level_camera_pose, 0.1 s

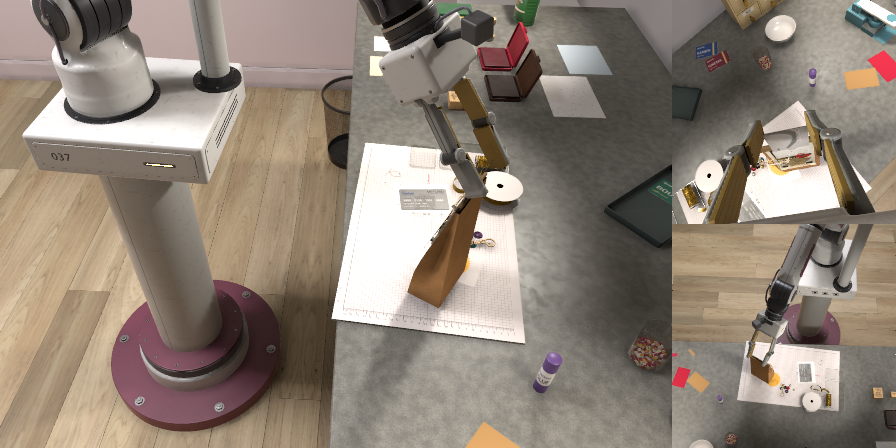R 180 440 532, 51 80 -31, -57 4 -82, 53. Camera 1444, 0 71 70, 100 0 0
R545610383551580469443504418053

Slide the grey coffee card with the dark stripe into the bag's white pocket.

R544614384551580468443504418049
